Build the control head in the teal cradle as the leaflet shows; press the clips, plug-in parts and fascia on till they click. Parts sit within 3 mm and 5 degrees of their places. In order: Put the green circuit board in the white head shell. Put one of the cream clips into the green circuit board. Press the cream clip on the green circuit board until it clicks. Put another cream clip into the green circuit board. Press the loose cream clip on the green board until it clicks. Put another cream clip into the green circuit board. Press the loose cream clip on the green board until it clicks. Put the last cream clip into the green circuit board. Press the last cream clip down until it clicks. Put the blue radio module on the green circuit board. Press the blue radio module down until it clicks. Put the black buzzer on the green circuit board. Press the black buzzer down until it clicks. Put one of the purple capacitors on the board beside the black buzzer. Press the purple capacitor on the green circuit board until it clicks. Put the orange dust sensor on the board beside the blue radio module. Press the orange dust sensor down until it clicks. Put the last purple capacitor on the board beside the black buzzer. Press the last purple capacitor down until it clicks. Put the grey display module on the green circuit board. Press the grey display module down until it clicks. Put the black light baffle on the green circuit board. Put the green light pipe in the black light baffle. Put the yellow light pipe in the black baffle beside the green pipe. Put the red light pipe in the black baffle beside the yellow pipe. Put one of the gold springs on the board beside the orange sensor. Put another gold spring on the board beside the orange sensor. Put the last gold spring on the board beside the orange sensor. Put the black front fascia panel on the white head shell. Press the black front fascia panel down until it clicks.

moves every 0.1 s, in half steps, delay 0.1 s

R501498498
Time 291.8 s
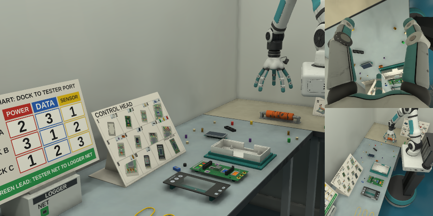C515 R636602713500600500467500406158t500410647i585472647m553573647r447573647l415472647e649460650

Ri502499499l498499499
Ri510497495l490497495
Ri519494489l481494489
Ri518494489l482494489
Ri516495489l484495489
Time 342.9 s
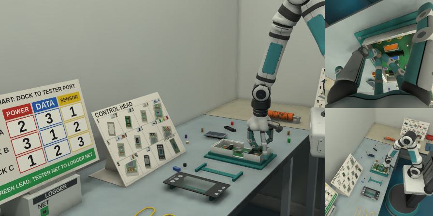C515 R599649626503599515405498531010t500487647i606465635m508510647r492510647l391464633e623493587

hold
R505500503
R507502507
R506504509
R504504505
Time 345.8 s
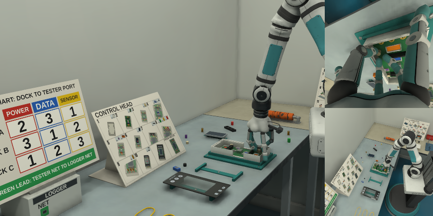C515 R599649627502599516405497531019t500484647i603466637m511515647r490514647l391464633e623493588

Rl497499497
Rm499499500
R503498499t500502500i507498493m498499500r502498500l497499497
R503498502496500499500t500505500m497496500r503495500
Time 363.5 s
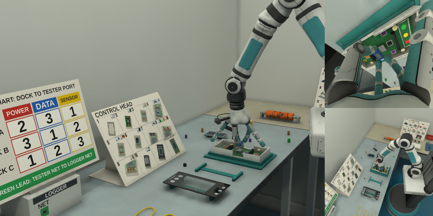C515 R582645626511599508554488583029t500478646i608465633m512518647r485519647l391464633e615496587

R511516498
Rm499498499r502498498
R503500499
R503498499500500500500
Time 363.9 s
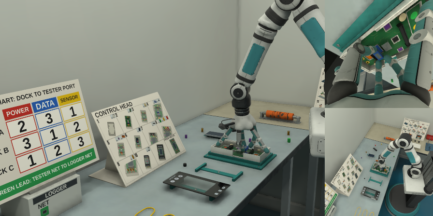C515 R584648626512599509557486581029t500478646i608465633m513517647r486519646l391464633e614497588

hold
hold
R503504499
R503508499500502500500
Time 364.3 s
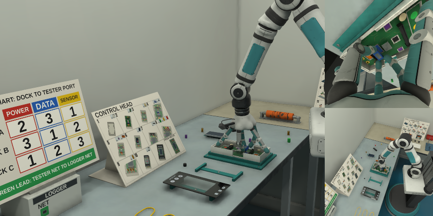C515 R584648625512599509557486581029t500478646i608465633m513517647r486519646l391464633e614497588

R500508500
R500508500
R503506499
R503506499
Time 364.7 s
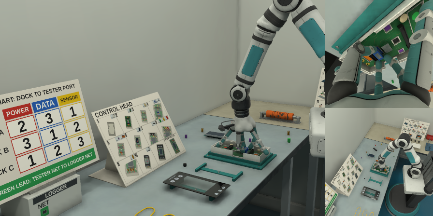C515 R584650625513599508558486580029t500478646i608465633m513517647r486519646l391464633e612498589

hold
R500502500
hold
hold
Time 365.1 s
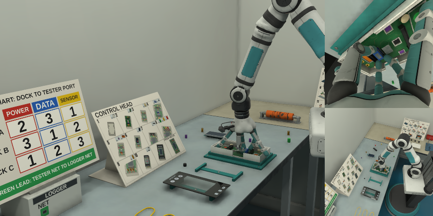C515 R584651626513599508558486580029t500478646i608465633m513517647r486519646l391464633e612499589

R503498499
hold
Rr501499500
Rt500501500m499500500
Rt500499500m500501500r500501500
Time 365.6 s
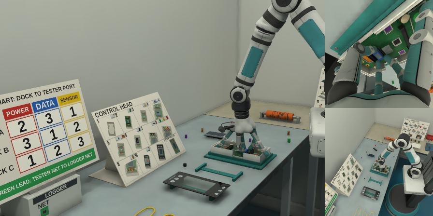C515 R584651626513599508558486580029t500478647i608465633m513517647r485519646l391464633e612499589

hold
Rt500499500m501501500r499501500
Rt500499500m501501500r499501500
Rt500498500m501502500r498502500
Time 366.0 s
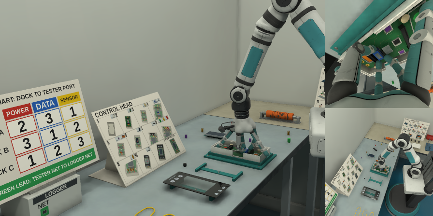C515 R584651626512599508558486580032t500477647i608465633m514518647r485520646l391464633e612499589

hold
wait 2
R503498499
R503488499
R503480499
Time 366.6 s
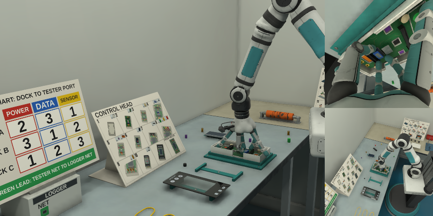C515 R584651625513599508558486580035t500475647i608465633m514520647r484521646l391464633e612498589

Ri502500498m501501500l498500499
R500494500i503499497r501500501l497499498
Rt500499500r501499501l497499497
Rr501499500
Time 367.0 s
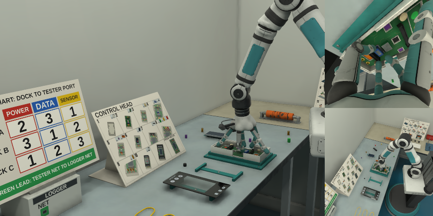C515 R584649625512599508558486580036t500475647i608465634m515521647r484522647l390464632e613497588

R503498499499500502500t500502500i505499496m498497500r501499500l498499498
R504500501497500505500t500505500m496495500r503496500
R506500499494498508500t500505500i504499496m496495499r503496500l499500499
R504500501493498510500t500505500m496495499r504495500
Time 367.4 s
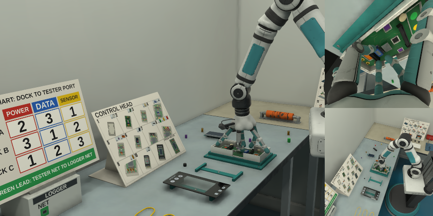C515 R584649625510599507558489581030t500478647i612464630m513518647r486520647l388463630e615497589

R506502502492500512500t500505500m496495500r504495500
R504502501492500512500t500505500m497496500r504495500
R504500501493500510500t500505500m497495500r504495500
R506500499495500507500t500505500m497495500r504495500
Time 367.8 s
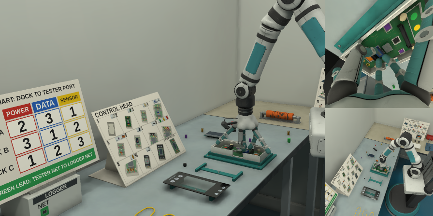C515 R585649625502600501558498581017t500484647i613464629m509513647r490514647l387463629e617497591

Rt500505500m497495500r504495500
R501506498t500506499m496495499r504494499
R500512500t500506500m495494501r504494499
R500516500t500505500m495495502r505494502
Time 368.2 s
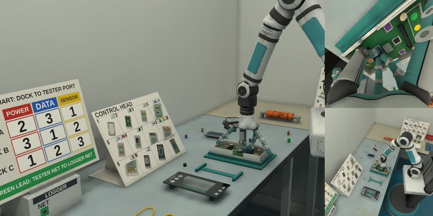C515 R585650625500600500558500581004t500490647i613464629m507507647r493508647l387463629e617497591

R502522497t500505500r505495501
Rt500504498i498500502m496497499r505498497l502500502
Rt500506497i496501504m495498498r503499497l504501504
Ri495501504r504499498
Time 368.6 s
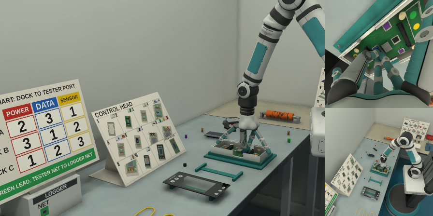C515 R585650626500600501558499581000t500491648i612464629m506502650r495503650l388463630e617497592

Ri497501503m495498498
R500520493i499500501
R499500497499500502500t500501498i501500499m498502500r502502499l499500499
R500478500500500500500t500491499i502499498m502508499r496509499l497499497
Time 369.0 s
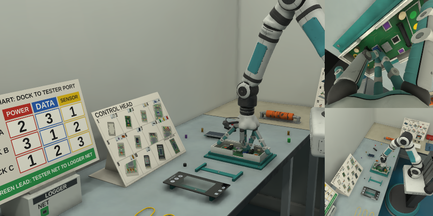C515 R585650626500600501558499581000t500491648i609464632m506503650r494504650l391464633e618497591

R491466499500496500500t500486500i504499497m507514499r493514498l496499496
R476466493500488500500t500487499i504499496m507514498r493514499
R449482486500476500500i503499497m508513499r495509498
R421494477500464500500m504506498l497499497
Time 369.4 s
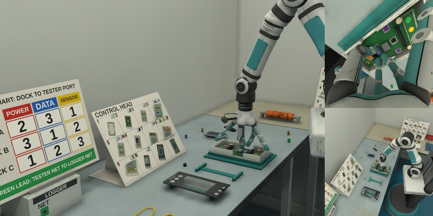C515 R581644625500600501553499585024t500478647i611464631m511515648r488516648l391464632e618495587

R396498472499456502500t500499500
R382498467499452502500
R378500465500452500500l496499496
R378502465500452500500
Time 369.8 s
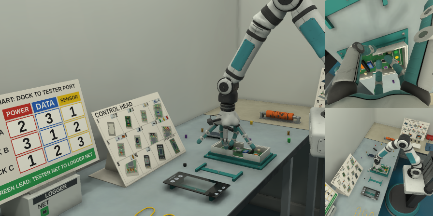C515 R557644619500600501521499598030t500477646i612463629m514519646r486519646l391464632e606500584

R378510465499450502500
R382520467496452502500
R396530472497456501500
R417536477499462502500
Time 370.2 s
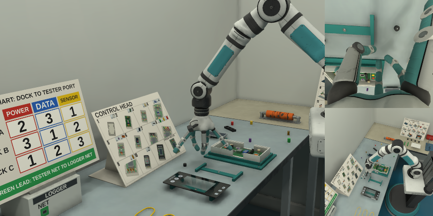C515 R531647611501600500485500599030t500477646i612463629m514519646r486519646l390465632e591511582

R445528484501474503500
R471514492501486503500
R491504499
hold
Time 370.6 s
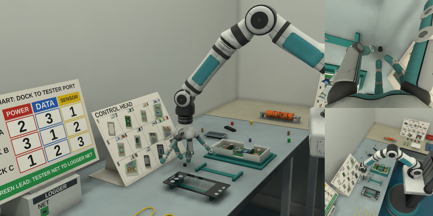C515 R520653608501600500468500595030t500477646i612463629m514519646r486519646l390465632e586517581

hold
hold
hold
R500506500t500503500m498498500r502498500l497499497
R497512498t500505500m497497500r503497500
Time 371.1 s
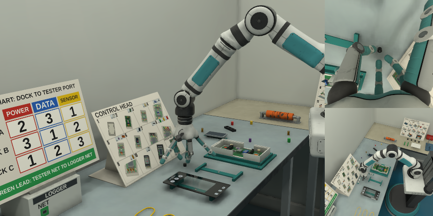C515 R520653608500600500468500595030t500477646i612463629m513518646r487518646l390465632e586517581

R497518498m497497500r503497500
R501520498t500505500m497496500r502496500
R503516499t500505500m498496500r502496500
R503506499t500505500m498496500r502496500
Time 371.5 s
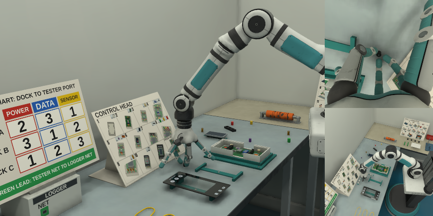C515 R519657607500600500468500595019t500484647i612463629m510514647r489514647l390464632e584520582

Rt500505500m497496500r503496500
Rt500505500m497496500r503496500
R502498501t500505500m497496500r503496500
Rt500502498i499500501m499498498r502498498l498499498
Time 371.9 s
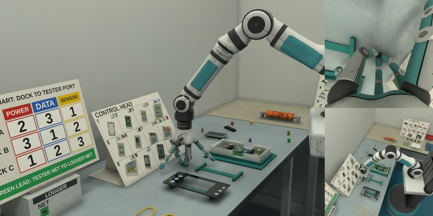C515 R519657607500600500468500595011t500488648i612463629m508511648r491511648l390464632e584520582

Ri497501503m499498498l499500499
Ri496502504l500499500
Ri497501503m498499499r501499499l501500500
R503490499
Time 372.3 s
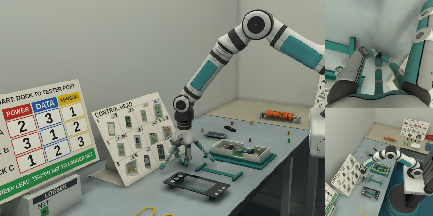C515 R519658607500600500468500595011t500487646i609465633m509511647r492511646l391464633e584520582

R506478502500502500500
R522458510500512500500m499499499l502501502
R542442520500522500500
R573438535500538500500
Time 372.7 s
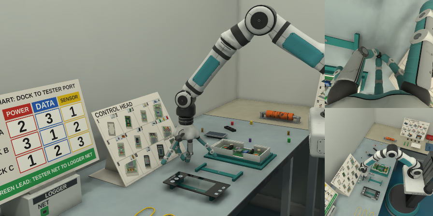C515 R524650609500600500477500597012t500487646i609465633m508511647r491511647l393465634e589513581

R601444550498552499500
R622460560498560499500
R631480564499562497500
R631500564499562497500
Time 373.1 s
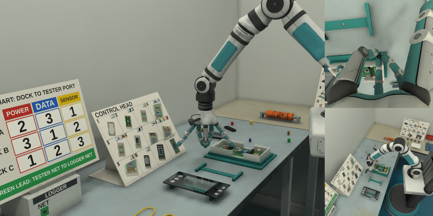C515 R548641622500600500519500598012t500487646i609465633m509512647r491511647l394465635e605502585

R623512561499562497500
R604524550501554498500
R579532537501540498500
R547526523501524498500
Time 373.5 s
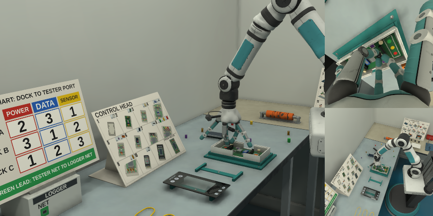C515 R571646632500600499556501583012t500487646i609465633m509512647r491511647l394465635e613500592

R522516510501512498500
R509506501
hold
hold
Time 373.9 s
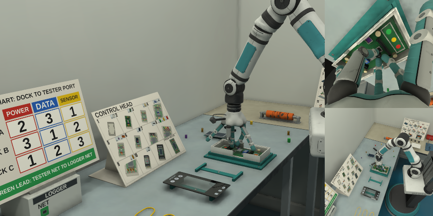C515 R574648634501600499561500580012t500487646i609465633m509512647r491511647l394465635e613501594

hold
R500504500
R499508497
R501510498
R501510498
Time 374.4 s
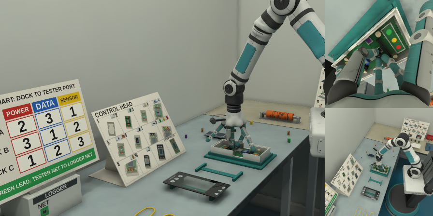C515 R574649634501600499561500580012t500487646i609465633m509512647r491511647l394465635e612502595

R502508501
R503506499
R503504499
R501502498
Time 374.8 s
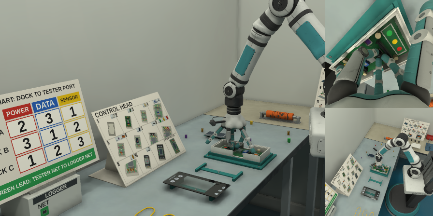C515 R574651634501600499560500580012t500487646i609465633m509512647r491511647l394465635e611503596

hold
hold
hold
Rt500501500
Rt500499500m500499500r500499500
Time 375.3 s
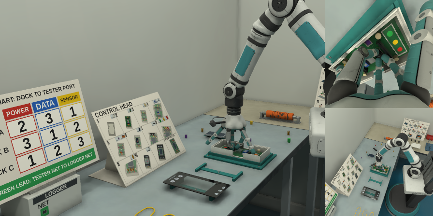C515 R574652634501600499560500580012t500487646i609465633m509512647r491511647l394465635e611503596

Rm500501500r500501500
Rm501501500r499501500
Rt500499500m501502500r499502500
hold
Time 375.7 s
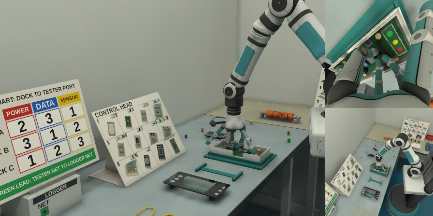C515 R574652634501600499560500580014t500486646i609465633m509512647r491512647l394465635e611503596

Rt500498500i501500499l499500499
hold
R502494501
R502484501
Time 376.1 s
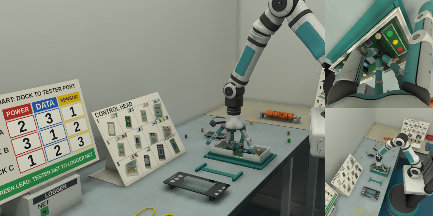C515 R574651634501600499560500580017t500484646i608465634m510513647r490513647l393465634e611503596

R501480498t500499500i503499497l497499498
Ri504498496l496499497
Rl496499497
Rl498499498
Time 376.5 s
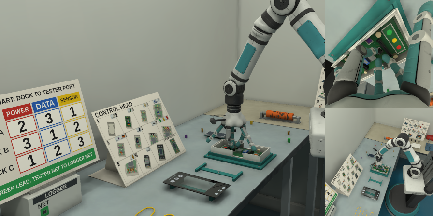C515 R574649634501600499560500580017t500483646i608465634m510513647r490513647l389464631e612501594

Rl498499498
Rt500503500i505499496m498497500r502497500
R503498499500498500500t500505500m497496500r503496500
Rm497496500r503496500
R501500498501498503500t500505500m497495499r504495499
